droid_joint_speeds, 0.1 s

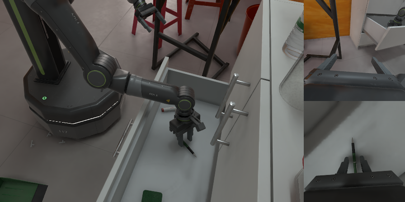R joints 29 14 53 3 -72 -131, 594 -356 28, 17 -19 -97, -74 -67 0, 35. L joints -22 21 110 70 -40 124, 402 250 141, 72 -51 -46, -56 -83 4, 110. Torso joints 387. Camera 489 -826 800, -5 64 -76, 99 13 5

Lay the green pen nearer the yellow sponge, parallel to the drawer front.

[0.07, -0.02, -0.28, -0.01, 0.20, 0.00, 1.00, 0.00, 0.00, 0.00, 0.00, 0.00, 0.00, 0.00, 0.000]
